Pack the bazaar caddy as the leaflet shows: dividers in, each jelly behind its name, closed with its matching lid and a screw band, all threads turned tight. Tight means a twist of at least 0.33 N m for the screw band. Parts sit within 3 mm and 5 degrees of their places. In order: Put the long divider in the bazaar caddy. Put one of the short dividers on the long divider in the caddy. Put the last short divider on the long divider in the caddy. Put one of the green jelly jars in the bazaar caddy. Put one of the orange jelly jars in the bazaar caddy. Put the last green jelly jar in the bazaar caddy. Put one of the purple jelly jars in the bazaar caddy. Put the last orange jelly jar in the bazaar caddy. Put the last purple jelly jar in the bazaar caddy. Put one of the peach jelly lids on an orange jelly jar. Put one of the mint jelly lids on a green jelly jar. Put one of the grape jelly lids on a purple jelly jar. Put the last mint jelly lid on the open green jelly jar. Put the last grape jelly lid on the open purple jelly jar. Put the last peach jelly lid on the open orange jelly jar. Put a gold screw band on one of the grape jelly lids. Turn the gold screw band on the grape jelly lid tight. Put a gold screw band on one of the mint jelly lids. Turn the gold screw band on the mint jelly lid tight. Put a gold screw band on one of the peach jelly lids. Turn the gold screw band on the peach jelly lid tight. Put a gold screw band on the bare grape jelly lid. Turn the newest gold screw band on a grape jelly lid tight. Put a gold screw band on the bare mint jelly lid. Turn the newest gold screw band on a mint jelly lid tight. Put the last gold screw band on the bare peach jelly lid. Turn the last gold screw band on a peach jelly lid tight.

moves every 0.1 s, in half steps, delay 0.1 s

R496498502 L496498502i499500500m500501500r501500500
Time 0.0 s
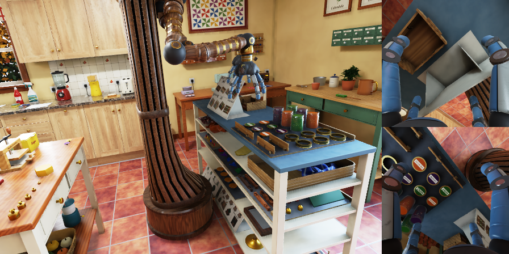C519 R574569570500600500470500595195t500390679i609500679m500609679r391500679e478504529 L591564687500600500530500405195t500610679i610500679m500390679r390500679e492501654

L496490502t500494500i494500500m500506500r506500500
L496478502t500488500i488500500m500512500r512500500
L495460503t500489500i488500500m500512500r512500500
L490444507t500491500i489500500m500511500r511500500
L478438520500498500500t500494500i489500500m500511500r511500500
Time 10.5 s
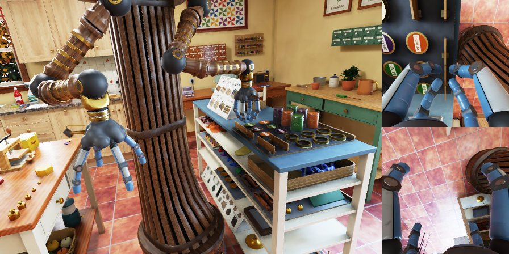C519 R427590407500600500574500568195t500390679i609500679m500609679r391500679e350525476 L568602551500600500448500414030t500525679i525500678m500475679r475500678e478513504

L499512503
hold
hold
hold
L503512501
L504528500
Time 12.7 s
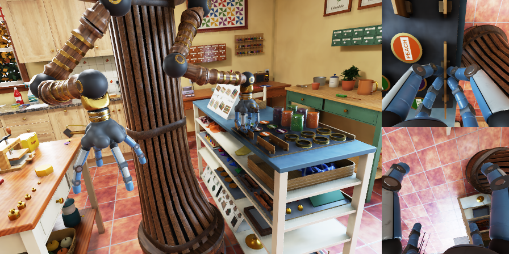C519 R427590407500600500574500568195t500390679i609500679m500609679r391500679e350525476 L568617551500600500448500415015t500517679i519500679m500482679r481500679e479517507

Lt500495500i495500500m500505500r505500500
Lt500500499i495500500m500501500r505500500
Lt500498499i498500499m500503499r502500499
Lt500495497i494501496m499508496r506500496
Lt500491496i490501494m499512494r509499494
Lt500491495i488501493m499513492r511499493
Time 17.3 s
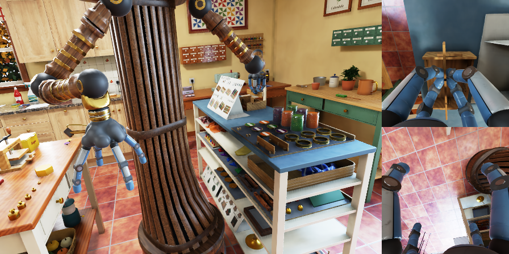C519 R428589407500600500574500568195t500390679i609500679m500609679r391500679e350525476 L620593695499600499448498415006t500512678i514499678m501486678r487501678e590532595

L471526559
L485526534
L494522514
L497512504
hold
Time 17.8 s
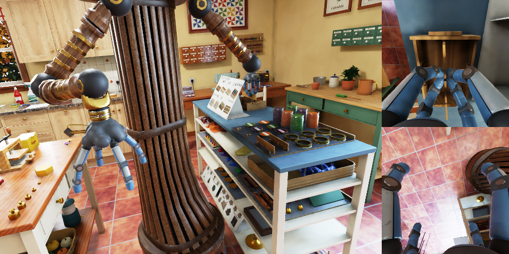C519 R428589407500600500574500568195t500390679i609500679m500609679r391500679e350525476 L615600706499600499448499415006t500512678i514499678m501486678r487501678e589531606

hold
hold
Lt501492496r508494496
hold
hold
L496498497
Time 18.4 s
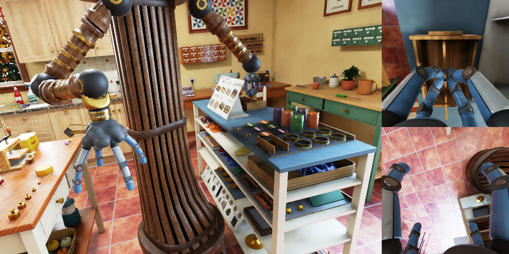C519 R428589407500600500574500568195t500390679i609500679m500609679r391500679e350525476 L615600706500600500448500415006t500512679i514499678m501486678r487500678e589531606

hold
hold
hold
L498500501500502500500
L498502501500504500500
L496502500500504500500
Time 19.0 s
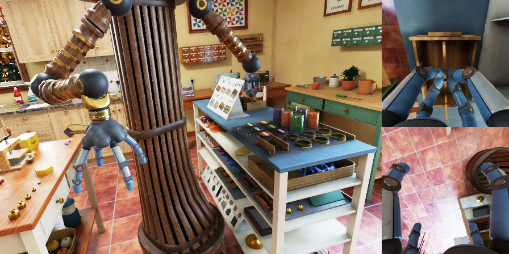C519 R428589407500600500574500568195t500390679i609500679m500609679r391500679e350525476 L615601706500600500448500415006t500512679i514499678m501486678r487500678e588531606

L496502500
hold
hold
hold
L498502501
L498504501
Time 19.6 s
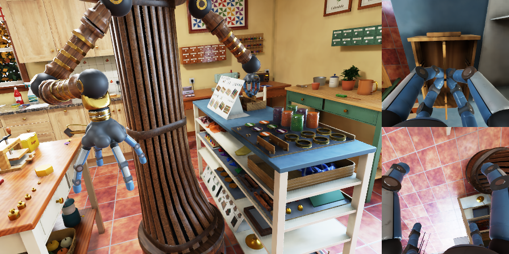C519 R428589407500600500574500568195t500390679i609500679m500609679r391500679e350525476 L614601706500600500446500416006t500512679i514499678m501486678r487500678e588532605

L496506500
L496508500
L499506498
L499504498
L496504502
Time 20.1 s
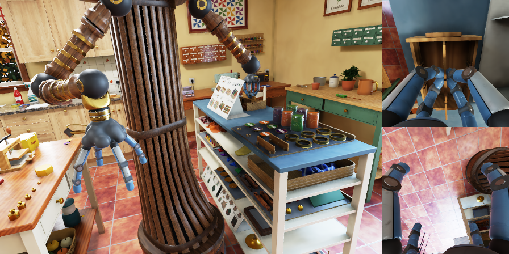C519 R428589407500600500574500568195t500390679i609500679m500609679r391500679e350525476 L614603705500600500446500416006t500512679i514499678m501486678r487500678e587532605

L496504506
L497504504
L498506501t501491495i491507495m493511494r509494495
L497512499
L497514499
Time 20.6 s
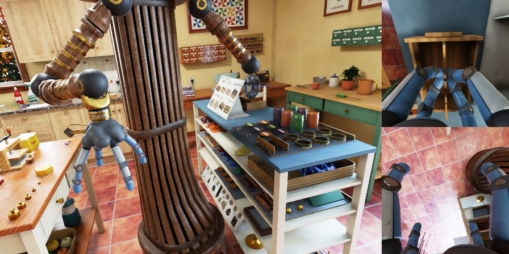C519 R428589407500600500574500568195t500390679i609500679m500609679r391500679e350525476 L614605706499600500446500416006t500512679i514499678m501486678r487500678e587532606

L498514501
L498510501
L501506502
L501504502
L496502502
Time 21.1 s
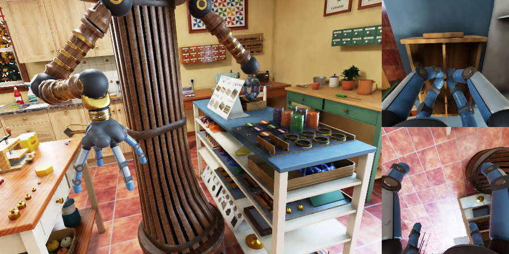C519 R428589407500600500574500568195t500390679i609500679m500609679r391500679e350525476 L615608706499600500446500416006t500512678i514499678m501486679r487500678e586533606

L493502499
L496502500
L501504502
L499504503
L496502500
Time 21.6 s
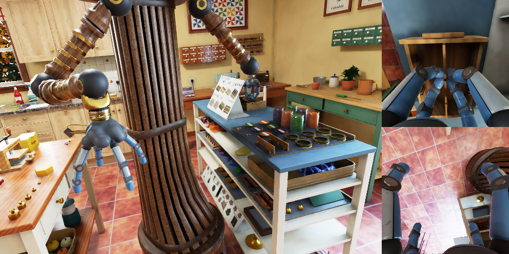C519 R428589407500600500574500568195t500390679i609500679m500609679r391500679e350525476 L615610706500600500446500416006t500512678i514499678m501486679r487500678e586533606

L496504500
L498504501
L498502501
hold
hold
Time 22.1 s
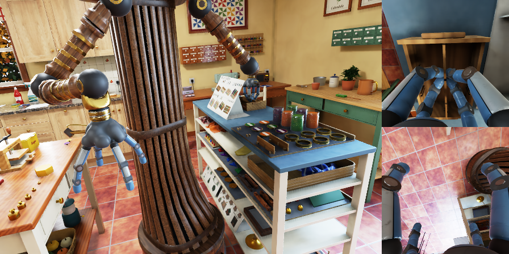C519 R428589407500600500574500568195t500390679i609500679m500609679r391500679e350525476 L614611706500600500446500416006t500512678i514499678m501486679r487500678e585534606

L498508501
L498518501
L498522501
L496522502
L496518500
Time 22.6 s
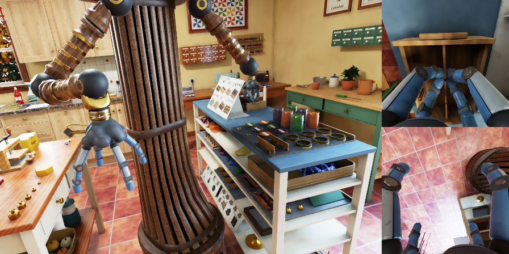C519 R428589407500600500574500568195t500390679i609500679m500609679r391500679e350525476 L615615706499600500446500416006t500512678i514499678m501486679r487500678e585534607

L496510500
L498504501
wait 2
Lt500496498i495504498m496506497r504497498
Lt500499500i499500500m500501500r501500500
Lt500501500i501500500m500499500r499500500
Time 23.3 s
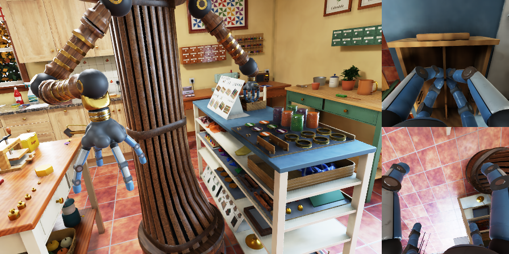C519 R428589407500600500574500568195t500390679i609500679m500609679r391500679e350525476 L614617706500600500446500416006t500512679i514499678m501486679r487500678e584535607

L498502501t500502500i502500500m499498500r498500500
Lt500502499i502501499m499498499r497499499
Lt500503500i503501500m499497500r497499500
Lt500506500i506502500m499495500r494499500
Lt500506500r495500501
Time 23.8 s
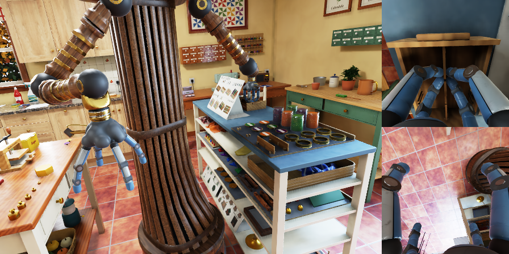C519 R428589407500600500574500568195t500390679i609500679m500609679r391500679e350525476 L614617706500600500446500416012t500515679i517498678m501483678r484500678e584535607

Lt500503500i502501501m499498500r497500501
L496492502t500504500i503500501m500496500r496500501
L498480501t500504500i503500500m500495500r495500500e509494496
L499464498i503500500r496500500e513492489
L501444488e513494480
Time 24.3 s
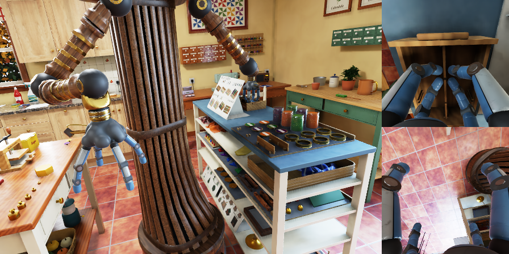C519 R428589407500600500574500568195t500390679i609500679m500609679r391500679e350525476 L614615706500600500446500416026t500523679i522500679m500478678r478500679e585534607

L502432472e509498469
L508438443e503504447
L513454418e493512428
L516472396e482520413
L517484385e475522408
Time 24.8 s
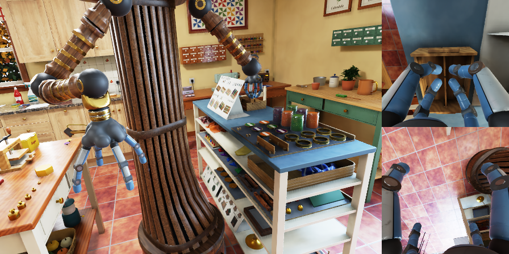C519 R428589407500600500574500568195t500390679i609500679m500609679r391500679e350525476 L617600694500600501446501416030t500524679i524500679m500475679r475500679e585535594

L519486379e470518408
L519486379e468514411
L519486379e467508414
L518488382e466504417
L520488381e467500418
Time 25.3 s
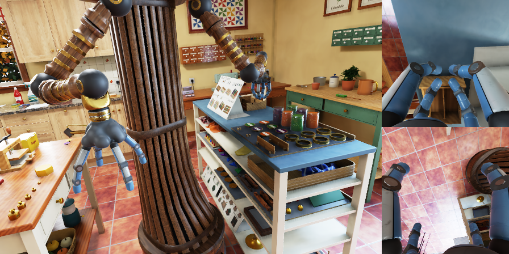C519 R428589407500600500574500568195t500390679i609500679m500609679r391500679e350525476 L622596661500600501446501416030t500524679i524500679m500475679r475500679e576540568

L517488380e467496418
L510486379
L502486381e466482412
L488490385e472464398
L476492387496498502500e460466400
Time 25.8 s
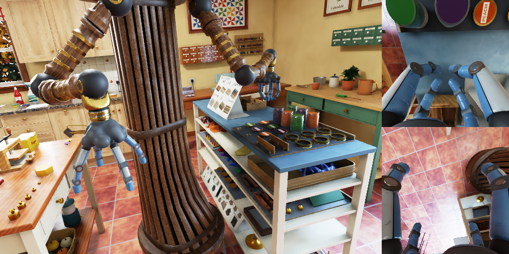C519 R428589407500600500574500568195t500390679i609500679m500609679r391500679e350525476 L625592628501600501446501416030t500524679i524500679m500475679r475500679e565539545

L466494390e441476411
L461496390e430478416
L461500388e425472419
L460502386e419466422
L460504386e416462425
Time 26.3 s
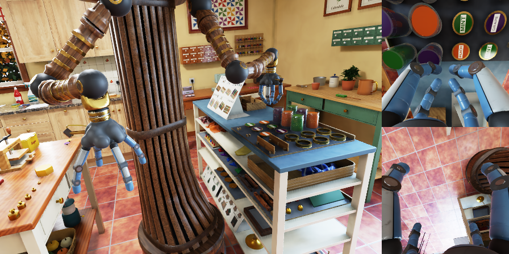C519 R427589407500600500574500568195t500390679i609500679m500609679r391500679e350525476 L617591597501600501447501415030t500524679i524500679m500475679r475500679e547531520

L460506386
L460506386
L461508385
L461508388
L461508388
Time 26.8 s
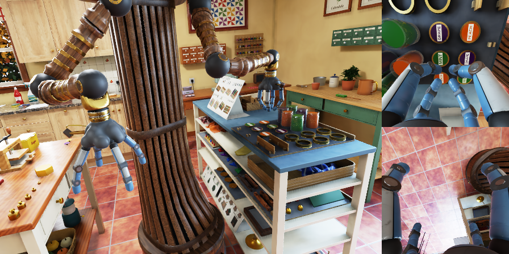C519 R427590407500600500574500568195t500390679i609500679m500609679r391500679e350525476 L605592565500600500447500415030t500524679i524500679m500475679r475500679e523520502

L461508388500498500500
L461508388e418458478
L461508388e418470491
L461508388e428470493
L461508388
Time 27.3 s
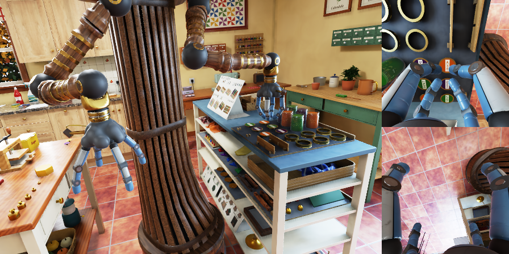C519 R427590407500600500574500568195t500390679i609500679m500609679r391500679e350525476 L594595533500600500448501415030t500524679i524500679m500475679r475500679e499508494

L461508390
L463512393498500501500
L465516401
L474522424
L482526451
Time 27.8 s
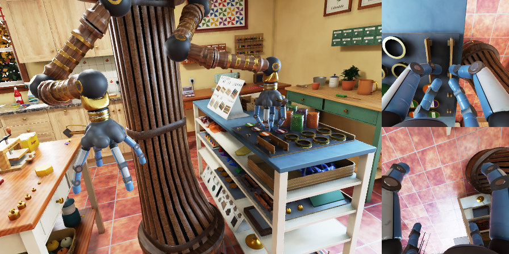C519 R427590407500600500574500568195t500390679i609500679m500609679r391500679e350525476 L584598502500600501448500415030t500525679i524500679m500475679r475500679e485499492

L491526478
L497520495
L499510503
hold
hold
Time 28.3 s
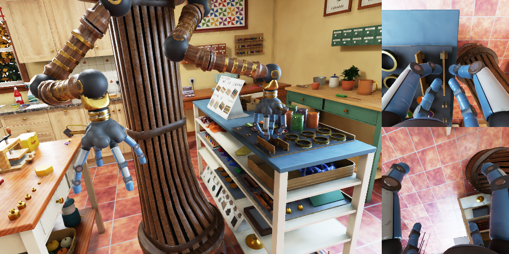C519 R427589407500600500574500568195t500390679i609500679m500609679r391500679e350525476 L581604495500600500448500415030t500525679i524500679m500475679r475500679e483499493

hold
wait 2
L502500504
hold
L502498504
hold
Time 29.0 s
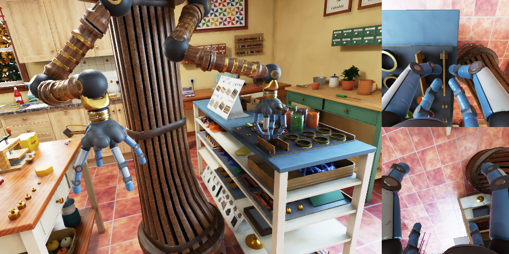C519 R427590407500600500574500568195t500390679i609500679m500609679r391500679e350525476 L581604495500600500448500415030t500525679i524500679m500475679r475500679e483500493

hold
L502512504
L504528503500498500500
L504546505
L504554503
L502542504
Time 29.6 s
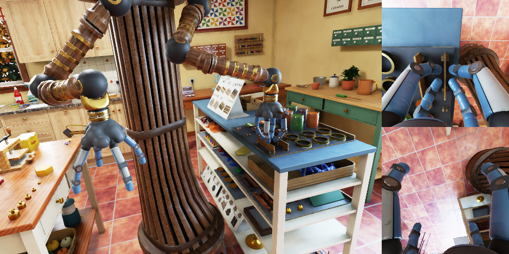C519 R427590407500600500574500568195t500390679i609500679m500609679r391500679e350525476 L582610495500600500449500414030t500525679i524500679m500475679r475500679e485502494

L500524504
L499510503
hold
hold
hold
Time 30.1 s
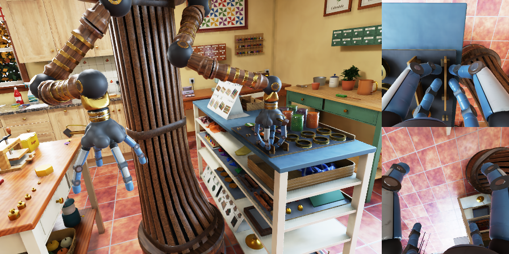C519 R427590407500600500574500568195t500390679i609500679m500609679r391500679e350525476 L582617495500600500449500414030t500525679i524500679m500475679r475500679e487506496

Lt500498500i497500500m500502500r502500500
Lt500495500i495500500m500505500r504500500
Li495500500r505500500
Lt500495500i495500500m500505500r505500500
Lt500495500i495500500m500505500r505500500
Lt500495500i494500500m500505500r505500500
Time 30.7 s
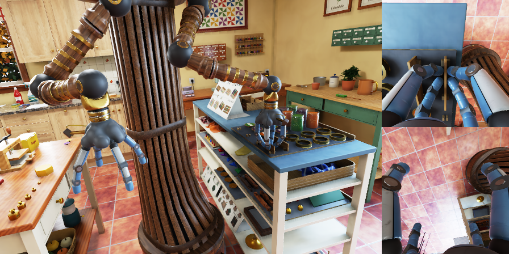C519 R427590407500600500574500568195t500390679i609500679m500609679r391500679e350525476 L582617495500600500449500414019t500519679i519500679m500480679r481500679e487506496

Lt500495500i494500500m500505500r505500500
Lt500499500i496500500m500505500r505500500
Lt500501500i500501499m500501500r506500500
Lt500497498i494501496m500504497r504500497
Lt500493497i489501494m499508495r507499495
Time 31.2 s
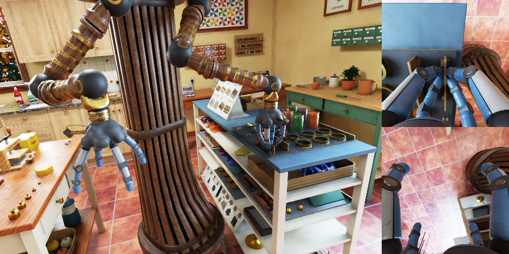C519 R427590407500600500574500568195t500390679i609500679m500609679r391500679e350525476 L582617495500600500449500414012t500516679i515499680m501484680r486501680e487506496

Lt500490495i485501492m499512493r510499492
Li487502493
Lr510498495
Lt500493496r509498495
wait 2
L501484502
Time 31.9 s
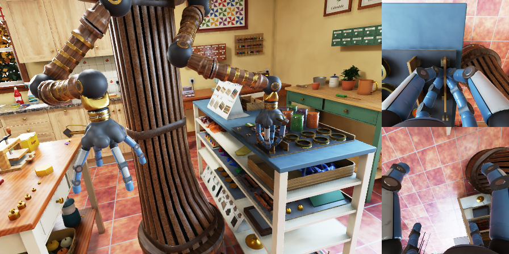C519 R427590407500600500574500568195t500390679i609500679m500609679r391500679e350525476 L582617495500600500448500414007t500513678i513498679m501486678r488501678e487506496

L500464504
L503442514500498500500i488504493m498510494r508497495
L510430529500494500500
L519434557500490500500
L529444586501484502500
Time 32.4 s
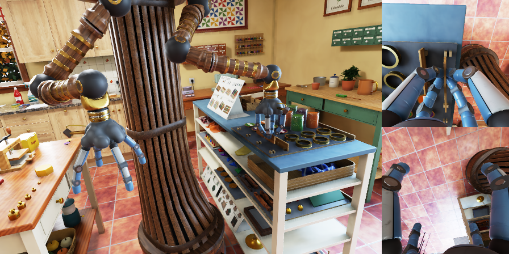C519 R427590407500600500574500568195t500390679i609500679m500609679r391500679e350525476 L584603499501600500451500413007t500513678i513498679m501486678r487501677e485501493

L537458607501480502500
L539468617501478502500
L539472621500476500500i488505494m498510495r508496496
L538470619500476500500
L538470617501478502500
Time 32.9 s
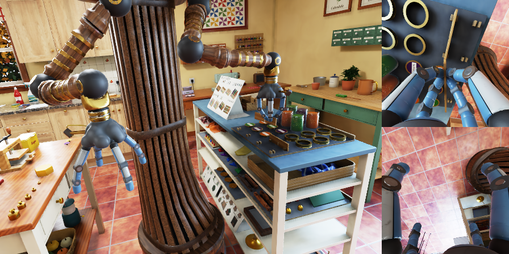C519 R428589407500600500574500568195t500390679i609500679m500609679r391500679e350525476 L594593529501600500470500405007t500513678i513498679m501486678r487501678e497502491

L538474619501478502500
L541480620502476499500
L542486622502476499500
L540492623500476500500i488506493
L540496623500478500500
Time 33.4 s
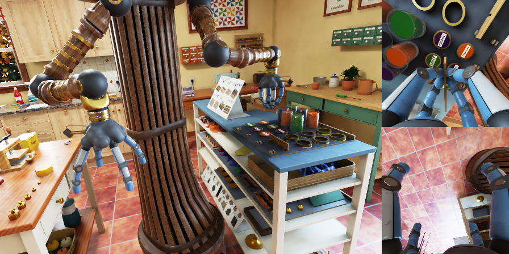C519 R427590407500600500574500568195t500390679i609500679m500609679r391500679e350525476 L605587561500600500492500400007t500513678i513499679m501486678r487501678e524508494

L540500623500478500500
L539500621500476500500
L539500621502476499500
L540500623502476499500
L539500621501476497500
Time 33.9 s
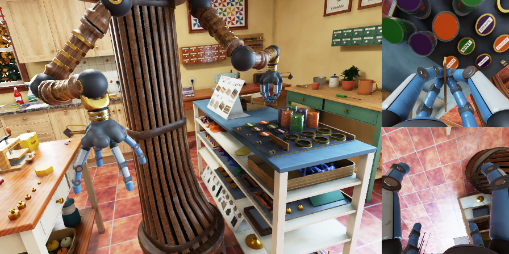C519 R427589407500600500574500568195t500390679i609500679m500609679r391500679e350525476 L616587594499600500514500401007t500513678i513499679m501486678r487501678e555516508

L539500621501476497500t501492496i488507493r508495496
L540500623501478497500
L540500623502478499500e588496588
L539502621502476499500
L537504620501476497500
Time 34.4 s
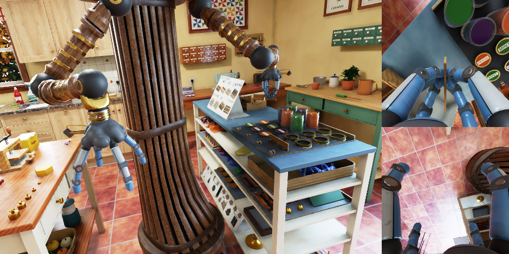C519 R427589407500600500574500568195t500390679i609500679m500609679r391500679e350525476 L627587628499600499536500407007t500513678i513499679m501486678r487501678e582519532

L524506622503478496500
L511506622503476496500
L496506623501476497500
L485508623501478497500e541490598
L479508624504478498500e534488597
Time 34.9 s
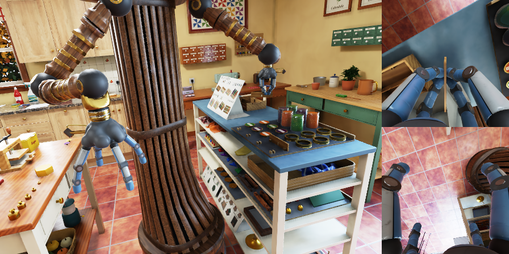C519 R428589407500600500574500568195t500390679i609500679m500609679r391500679e350525476 L631589662499600499556500417007t500513678i513499679m501486678r487501678e599517561

L478506622504476498500
L478506622503476496500
L478508622503476496500
L479508624502476499500t501492495i488508493m497510494r508494496
L479508624502478499500e503474615
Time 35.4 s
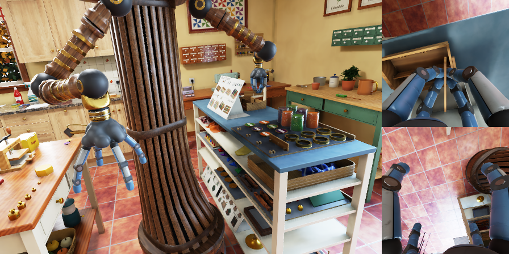C519 R428589407500600500574500568195t500390679i609500679m500609679r391500679e350525476 L624592696499600499574500432007t500513678i513499679m501486678r487501678e606513592

L480508619504478498500
L482510609504478498500
L484520586503484496500
L492526560503490496500
L497524530504494498500
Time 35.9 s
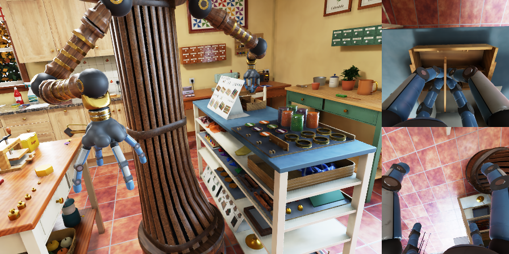C519 R428589407500600500574500568195t500390679i609500679m500609679r391500679e350525476 L619597725499600499585500447007t500513678i513499679m501486678r487501678e604507623

L500516509
L503508496
hold
L500498500t501492496
Lt501492496
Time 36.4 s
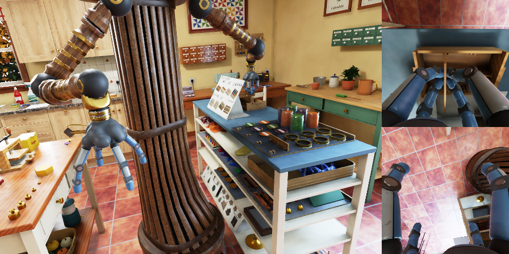C519 R428589407500600500574500568195t500390679i609500679m500609679r391500679e350525476 L619600727500600500586500449007t500513678i513499679m501486678r487501678e601508627

L498498501t501492496
Lt501492495
Lt501492495m496510495
L496496497t501492495
Lt501492495
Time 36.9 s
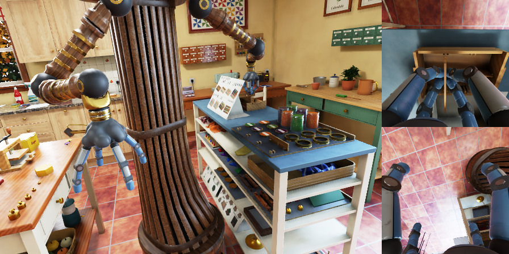C519 R428589407500600500574500568195t500390679i609500679m500609679r391500679e350525476 L619600728500600500586500449007t500513678i513499679m501486678r487501678e601508627

Lt501492495r508493495
L497498499t501492495
Lt501492495
L497502499t501492496
L497506499t502492496
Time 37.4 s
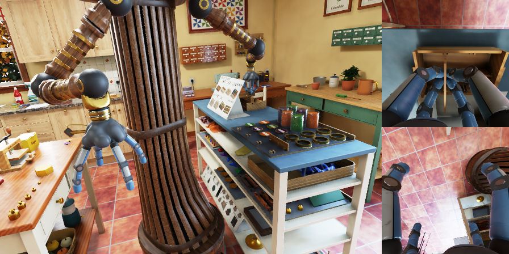C519 R428589407500600500574500568195t500390679i609500679m500609679r391500679e350525476 L619600727500600500586500449007t500513678i513499679m501486678r487501678e601508627

L497512499t502492496m496510494
L497516499t502492495
L496516500t502492495
L496512500t502492495
L497506499t502492496
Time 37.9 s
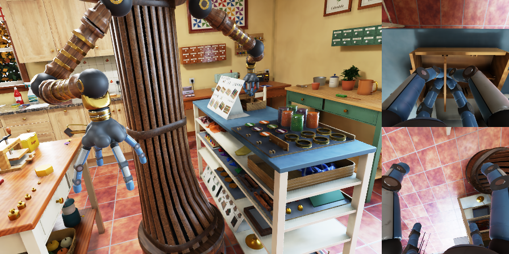C519 R428589407500600500574500568195t500390679i609500679m500609679r391500679e350525476 L619604727500600500586500449007t500513678i513499679m501486678r487501678e600510628

L497502499t502492496
Lt502492496
Lt502492495
Lt502492495
Lt502492495
